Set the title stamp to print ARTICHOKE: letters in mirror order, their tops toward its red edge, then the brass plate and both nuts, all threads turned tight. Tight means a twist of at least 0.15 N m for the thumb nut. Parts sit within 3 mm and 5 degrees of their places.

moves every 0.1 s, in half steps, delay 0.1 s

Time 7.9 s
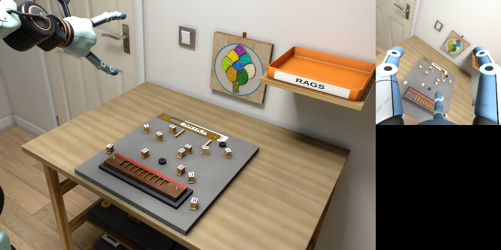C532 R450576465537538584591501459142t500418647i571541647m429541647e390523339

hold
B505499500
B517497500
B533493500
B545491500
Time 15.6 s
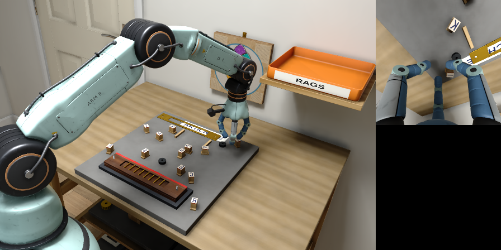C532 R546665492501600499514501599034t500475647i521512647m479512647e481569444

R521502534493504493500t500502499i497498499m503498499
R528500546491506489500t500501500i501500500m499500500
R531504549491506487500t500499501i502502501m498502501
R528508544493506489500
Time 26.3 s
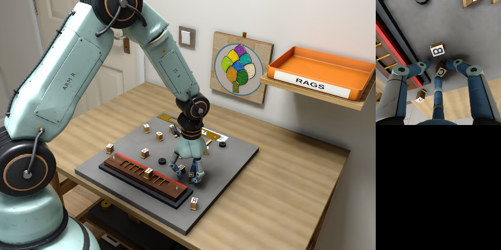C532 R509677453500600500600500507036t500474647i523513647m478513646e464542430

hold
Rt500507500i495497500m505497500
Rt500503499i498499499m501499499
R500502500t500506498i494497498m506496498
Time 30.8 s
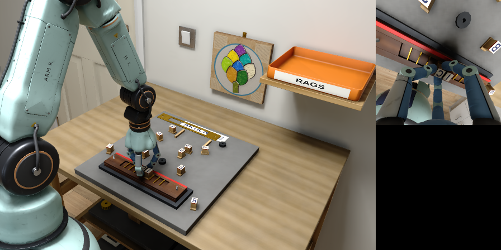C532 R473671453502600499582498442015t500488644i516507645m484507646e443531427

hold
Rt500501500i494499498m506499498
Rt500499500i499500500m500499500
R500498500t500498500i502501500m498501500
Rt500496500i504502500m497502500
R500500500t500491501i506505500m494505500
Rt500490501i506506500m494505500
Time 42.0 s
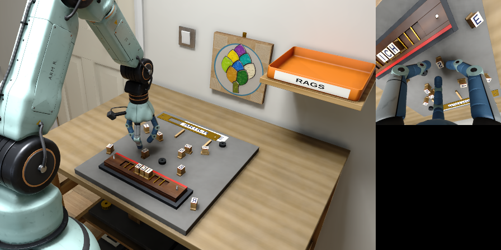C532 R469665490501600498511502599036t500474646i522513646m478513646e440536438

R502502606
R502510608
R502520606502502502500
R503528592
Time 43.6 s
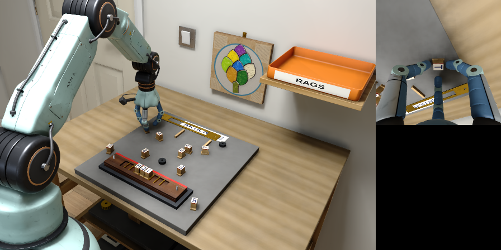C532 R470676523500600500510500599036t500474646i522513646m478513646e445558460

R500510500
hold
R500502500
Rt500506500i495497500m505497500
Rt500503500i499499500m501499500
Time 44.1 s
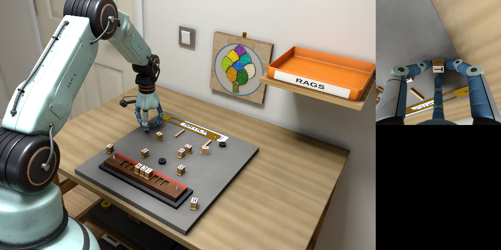C532 R470677523500600500510500599034t500475646i522513646m478512646e445559461

Rt500504499i494497498m506497498
Rt500505500i496498500m504498500
Rt500504500
Rt500504501m502499501
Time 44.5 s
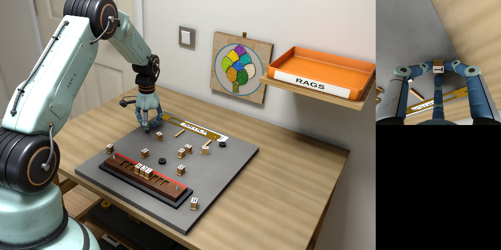C532 R470677523500600500510500599024t500481647i517511646m483510646e445559461

Rt500498500i502500500m503498500
Rt500502499i498498499m502499499
Rt500505497i493495496m505497497
Rt500509496i489493495m508495495
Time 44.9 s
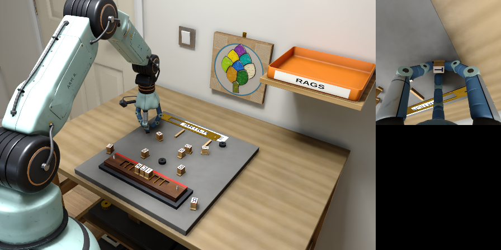C532 R470677523500600500510500599021t500481646i517511646m486508645e445559461

Rt500509497i489493495m508495496
Rt500508497i492492496
Rm503499499
Ri494490496
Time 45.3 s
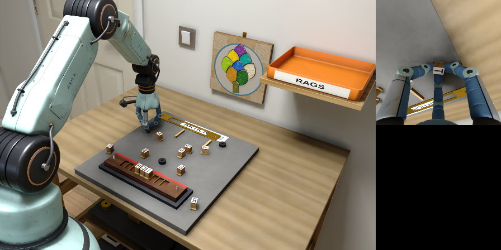C532 R470677523500600500510500599014t500483646i514512646m491505643e445559461

hold
Rt500506498i495491497m501500500
R500492500
R500482500t500506497i495491496
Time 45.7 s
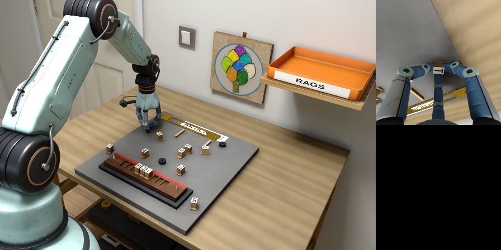C532 R470677523500600500510500599015t500482646i515511646m491505643e445558461

R500468498t500507497i495491496
R501458494
R504452482500506500500
R507452463500514500500i494490496m501499499
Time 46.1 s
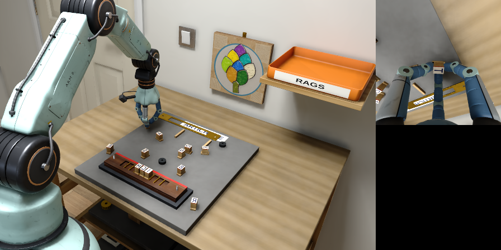C532 R470670522500600500511500599015t500482646i515511646m492505643e444553457

R510458441500522500500
R513468422500530500500t500508497
R515482406500536500500m501499499
R517494398500540500500t500508496i493490495
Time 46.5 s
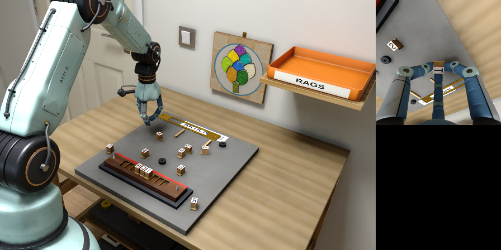C532 R473661506500600501533499595015t500482646i516510646m492505643e443542445

R518498396498540500500
R518500396498540500500
R517500398498540500500
R516500396500540500500
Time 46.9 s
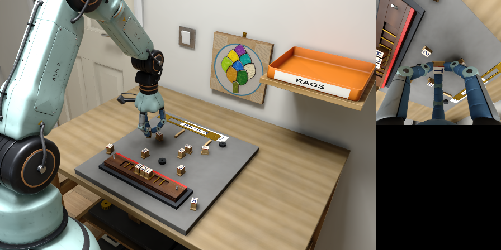C532 R477661483500600500560499580015t500482646i515510646m492505642e442534434

R519500398500540500500
R519500398498540500500
R517502400498538500500i494489495
R515502406498536500500
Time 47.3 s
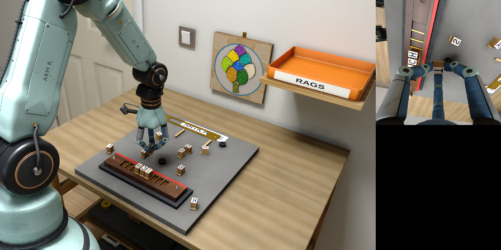C532 R481661460500600501581499559015t500482646i515510646m492505642e441529423

R513506422498530500500
R509512443498522500500
R507524465498514500500
R504534482
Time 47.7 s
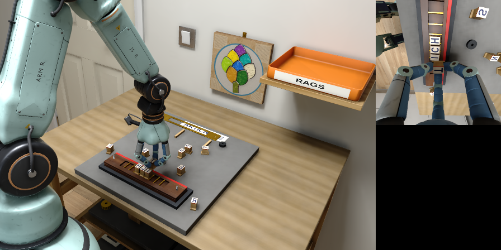C532 R482663448500600500590500544015t500482646i516509646m492504642e443528420

R502530496500502500500
R500520500
hold
R500502500
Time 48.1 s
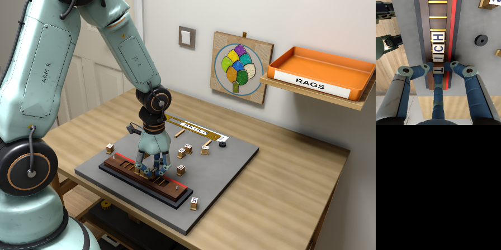C532 R483669446500600500590500543015t500482646i516509646m492504642e446530422

hold
hold
R500504500
R502506500
R502506500500500502500
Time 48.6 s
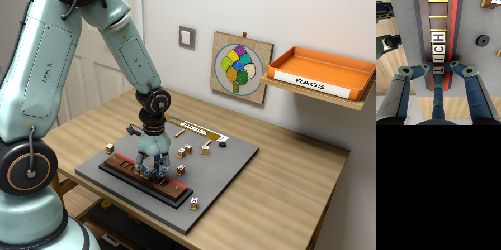C532 R483669446500600500590500543015t500482646i516509646m492504642e447530423

R500508500
R500508500
R500508500
R500506500m500499500
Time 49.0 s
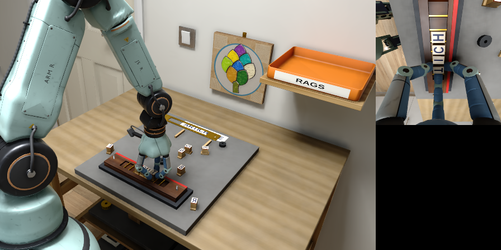C532 R483671446499600500590501543015t500482646i516509646m492504642e448531424

R500504500
hold
hold
Rt500506498i494493497
R500498500t500502499i498497499
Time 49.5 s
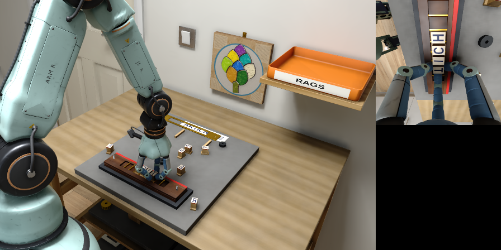C532 R483671446499600500590501543015t500482646i516510646m492504642e448532424

Rt500499500i501500500m499501500
Rt500497500i503501500m497502500
Rt500495500i505502500m495503501
Rt500493500i506503500m490506503
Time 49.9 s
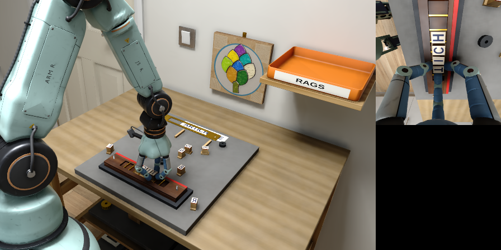C532 R483671446499600500590501543021t500478646i519511646m489505643e448531424

Rt500495500i504502500m490506503
Rt500498500m492505503
Rm495504502
R500492500m497502501
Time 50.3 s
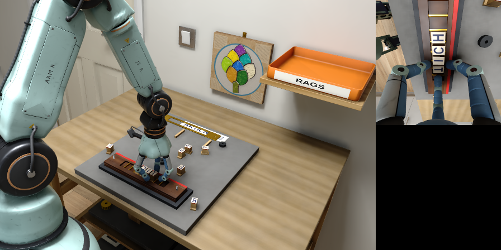C532 R483671446499600500590501543034t500474647i522513646m480511646e448531424

R500482500
R500472500
R504470498m499501500
R515478489500494500500
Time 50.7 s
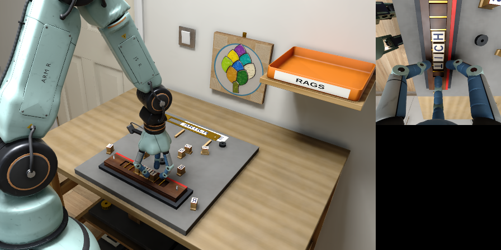C532 R484665446499600501590500543036t500474647i522513646m478513646e445529421

R530492479500488500500
R551498467500484500500
R570502455500478498500
R583512444498472498500
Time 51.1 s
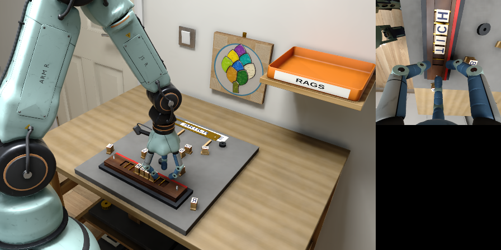C532 R496665438500600501583500556036t500474647i522513646m478513646e449530419

R585520442498470498500
R579528446498472498500
R566530456500476498500
R545522470500484498500
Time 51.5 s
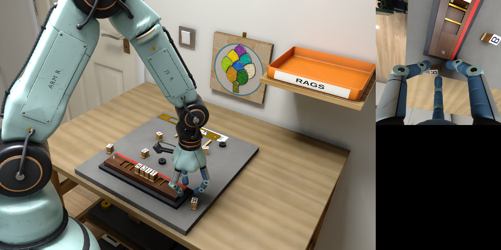C532 R512671427500600501571500571036t500474647i522513646m478513646e462535417

R526512481500492498500
R511504491498496498500
R504500498
R500500500500500500500
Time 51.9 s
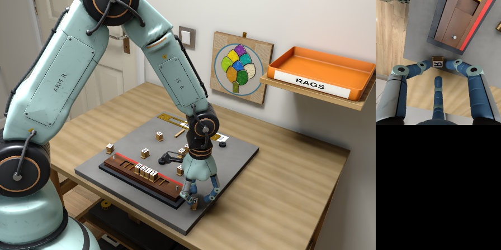C532 R514672425500600500569500573036t500474647i522513646m478513646e465537416

hold
R500500500
R500502500
R500508500
R500516500
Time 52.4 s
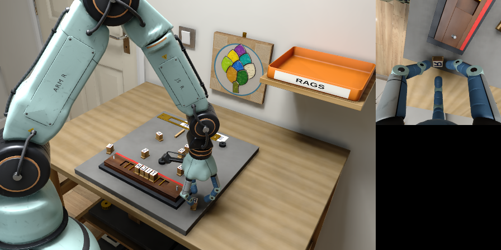C532 R514672425500600500569500573036t500474647i522513646m478513646e466537417

R500518500
R500516500
R500514500
R500512500
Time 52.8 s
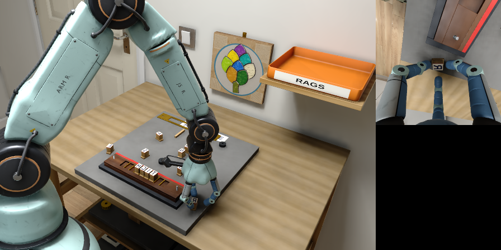C532 R514676425500600500569500573036t500474647i522513646m478513646e468539417

hold
hold
Rt500506500i495497500m505497500
Rt500503500i499499500m501499500
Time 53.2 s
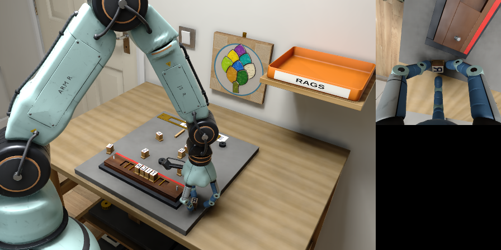C532 R514677425500600500569500573036t500474647i522513646m478513646e469539418

Rt500505498i494497498m506497498
Rt500505500i496498500m504498500
Rt500504500
Rt500500501i501500501
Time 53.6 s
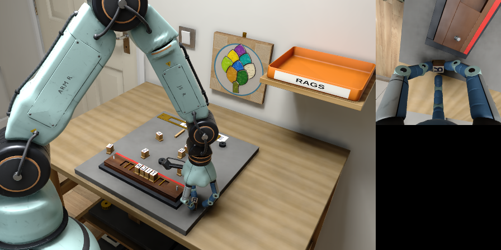C532 R514677425500600500569500573024t500481646i518511646m483510646e469539418

Rt500497500i502501500m503498500
Rt500501500i499499500m500499500
Rt500505499i494496498m504497498
Rt500509497i489494496m508496496
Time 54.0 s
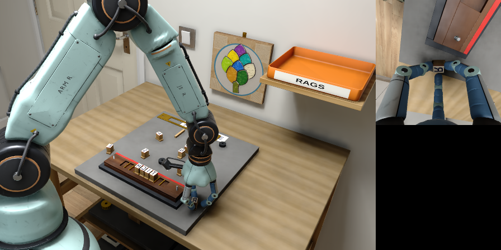C532 R514677425500600500569500573024t500480647i518511647m485509646e469539418

Rt500509496i488493494m509495495
Ri491492495
Rt500509496i492490495m504497498
Rt500508497i493490496m503499499
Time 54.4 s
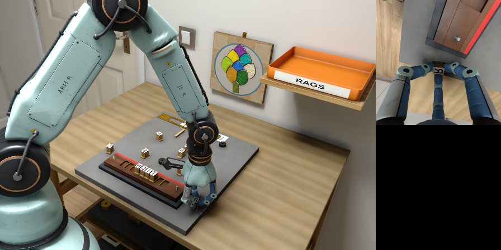C532 R514677425500600500569500573014t500483646i514512646m492505642e469539418

Ri493489496
hold
R500492500
R500482500
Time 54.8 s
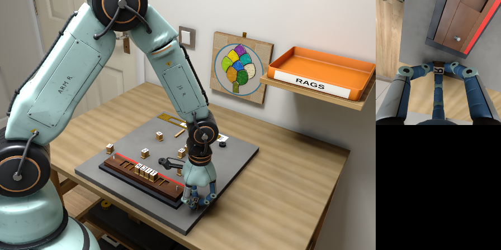C532 R514676425500600500569500573014t500482646i514511646m492505643e468539417

R498468500i493489495m502499499
R494458503500502500500
R483452510500506500500
R468452521500512500500i493488494
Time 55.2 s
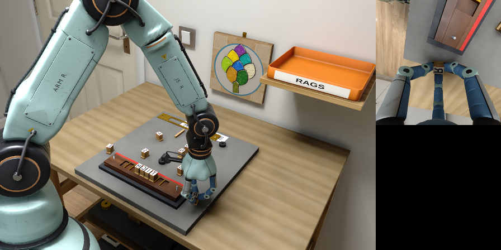C532 R512668426500600500570499571014t500482646i515511646m492505643e461534416

R449460535498520500500
R434470546500526502500
R425484553500530502500
R423496553500530500500
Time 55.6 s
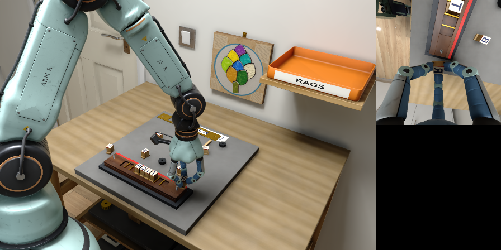C532 R499661436500600500582500557014t500482646i515510646m492505643e449529416

R434506544502526500500
R449512533502520502500i494488495m501499500
R470524521500512502500
R487534511500506502500
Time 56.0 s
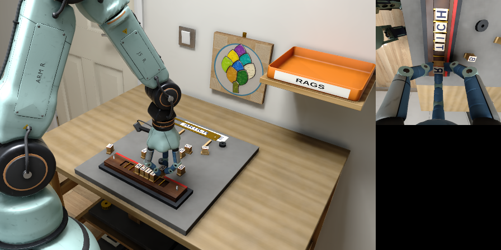C532 R488664443500600499590500544014t500482646i516509646m492505643e445528419

R496530504
R498520500
R500510500
hold
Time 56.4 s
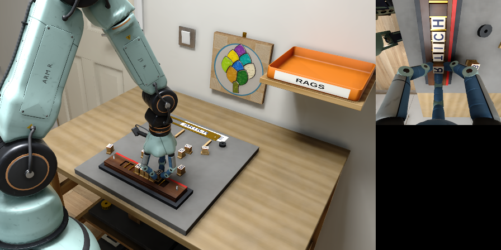C532 R487668444500600500590500543014t500482647i516509646m493505643e448531422

hold
hold
R500502500502500502500
R502506500502500504500
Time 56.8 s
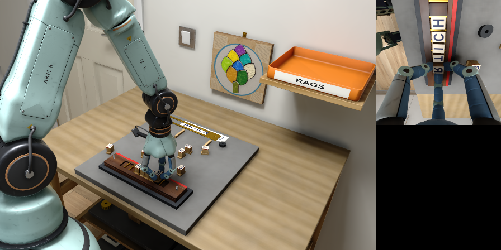C532 R487669444499600501590501543014t500482647i516509646m493505643e449531422

R502508500
R500506500
R498506500
R500508500
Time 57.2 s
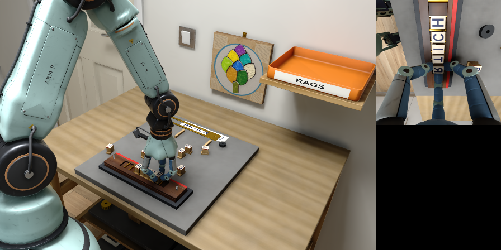C532 R487670444498600501590501543014t500482646i516509646m493505643e450532423

R500508500
Rt500509496m499499500
R500502500
hold
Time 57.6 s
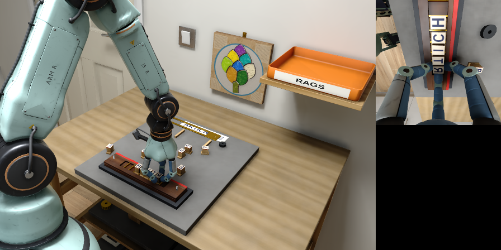C532 R487671444498600501590501543015t500482646i516509646m492504643e451532423

Ri492490495m503499498
hold
Rt500507497i494493496m502500499
Rt500502499i498497499m500500501
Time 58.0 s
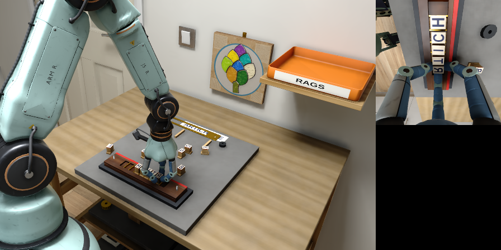C532 R487671444498600501590501543014t500482646i516510646m493504642e451532423

R500498500t500499500i501500500m498501501
Rt500497500i503501500m496501501
Rt500495500i504502500m494503500
Rt500493500i507503500m490506502
